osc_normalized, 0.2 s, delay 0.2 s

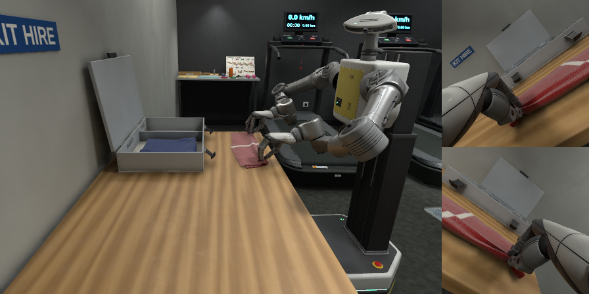R 524 -189 32, 47 1 -88, 88 0 47, 2, tips 16 38 135, 24 55 136, 8 58 137, -11 57 133. L 529 178 32, 47 0 -88, -88 1 -47, 1, tips 17 -41 134, 22 -59 137, 5 -57 136, -11 -57 133. Base. Camera 775 1283 479, -6 -94 -34, -100 6 2

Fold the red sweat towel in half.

[0.000, 0.000, 0.000, 0.000, 0.000, 0.000, -0.19, 0.000, 0.004, -0.005, 0.000, 0.005, 0.000, -0.003, 0.012, -0.002, 0.000, 0.000, 0.000, 0.000, 0.000, 0.000, 0.000, 0.000, 0.000, -0.17, 0.003, 0.004, 0.001, 0.004, -0.022, -0.005, 0.002, -0.033, -0.008, 0.000, -0.008, -0.006, 0.000, 0.000, 0.000]
